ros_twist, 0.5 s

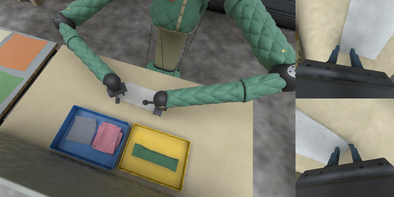R 680 -180 23, -10 1 -100, 68 -73 -7, 34. L 696 90 24, -8 0 -100, -100 1 8, 34. Base. Camera 988 84 847, -39 -9 -92, -31 95 4

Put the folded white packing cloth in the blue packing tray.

right_twist: {linear: {x: 0.024, y: -0.027, z: 0.005}, angular: {x: -0.01, y: -0.16, z: -0.04}}
right_gripper: {position: 0.038}
left_twist: {linear: {x: 0.032, y: -0.001, z: 0.004}, angular: {x: 0.00, y: -0.12, z: 0.00}}
left_gripper: {position: 0.039}
cmd_vel: {linear: {x: 0.000, y: 0.000}, angular: {z: 0.000}}
